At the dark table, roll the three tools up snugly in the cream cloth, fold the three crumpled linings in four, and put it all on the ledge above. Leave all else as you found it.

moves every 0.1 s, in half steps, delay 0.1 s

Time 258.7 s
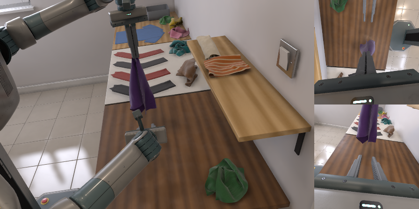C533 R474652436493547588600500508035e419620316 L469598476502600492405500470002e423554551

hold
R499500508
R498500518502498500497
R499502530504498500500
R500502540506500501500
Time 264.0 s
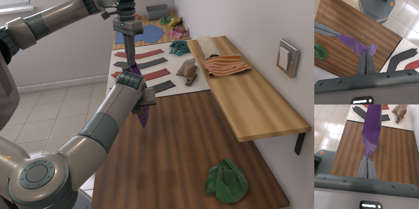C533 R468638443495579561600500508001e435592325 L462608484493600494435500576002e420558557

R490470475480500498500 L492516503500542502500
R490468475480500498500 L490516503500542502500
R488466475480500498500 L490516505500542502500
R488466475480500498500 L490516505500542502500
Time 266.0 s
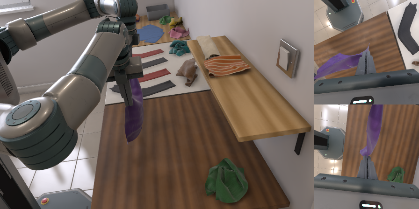C533 R463619429498597524600500508001e440565333 L458619485487599503518500598002e422562555

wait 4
R492498497 L494500501
R488500497496500500500 L488500501
R480500494494500499500 L478502502
R475502492490500499500 L472502503498500502500
R471502489488500499500 L467504505
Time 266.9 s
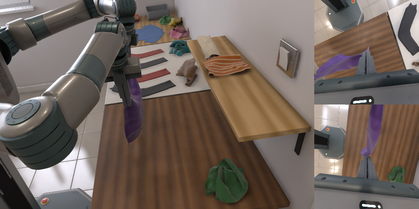C533 R461619429498598522600500508001e440564333 L456619486487599503518499598002e422562556

R469504489488500499500 L467504505
R473502492490498499500 L471502505
R479502492492498499500 L478502504
R484500495
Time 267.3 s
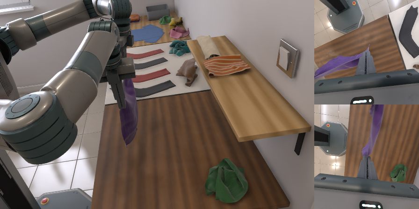C533 R457620427499599516600500509001e440563334 L452620487486599502518501598002e420563559

L492500499
hold
hold
hold
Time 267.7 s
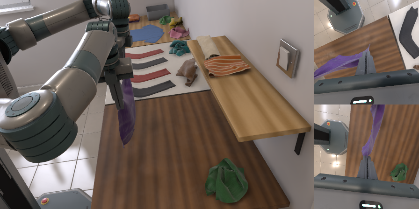C533 R456620427499599514600500509001e441562334 L451620487486599502518501598002e419564559

hold
hold
hold
hold
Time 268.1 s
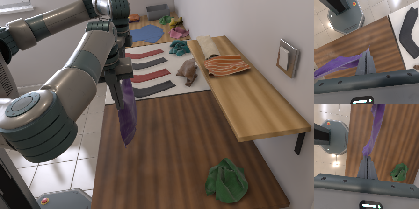C533 R456620427499599514600500509001e441562334 L451620487486599502518501598002e420564559

hold
hold
hold
hold
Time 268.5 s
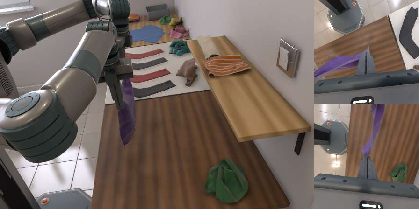C533 R456620427499599514600500509001e441562334 L451620487486599502518501598002e420563559

hold
hold
hold
R498500500
R494504499 L492502499
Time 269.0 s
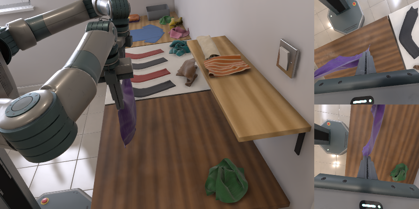C533 R456620427499599514600500509001e441562334 L451620487486599502518501598002e420563559

R488508499 L486506501
R480514496 L480514500
R472520496500502500500 L474518500
R464526495e497512490 L466526499
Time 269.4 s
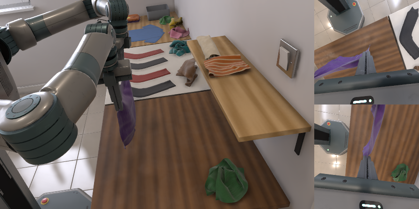C533 R455621427499599514600500509001e440563334 L449621487486599502518501598002e419564560

R460532494e497512490 L458532498
R456534494 L454536498
R454538494 L452536498
R452540494 L452538498
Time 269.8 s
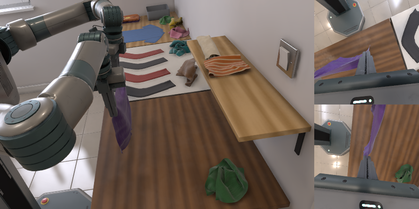C533 R448627426499599514600500508001e440565332 L442627486486599502518500598002e418567562

R450542494 L450542496
R446544495 L448544495502500500500
R446544495 L448544495e495524510
R454540496 L454540496e495516508
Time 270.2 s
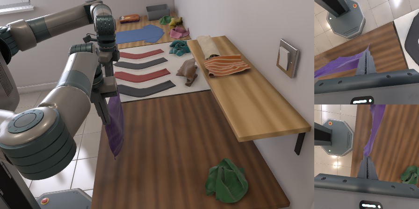C533 R440634425499599514600500508001e440568330 L435634486486599502518500598002e417571564

R466534497 L466534497e498518504
R488526499 L488526499e500518502
R512518501 L510518501e502514498
R536514503 L536514503
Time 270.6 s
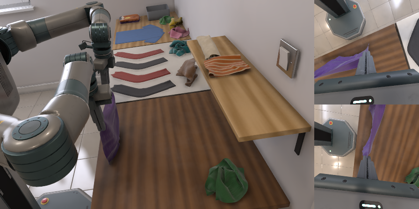C533 R436640424499599514600500508001e440572330 L430640485486599503518500598002e416574565

R554512505 L554512505
R564508506 L564508506
R568508504 L568508506
R566510504e505506510 L564510506
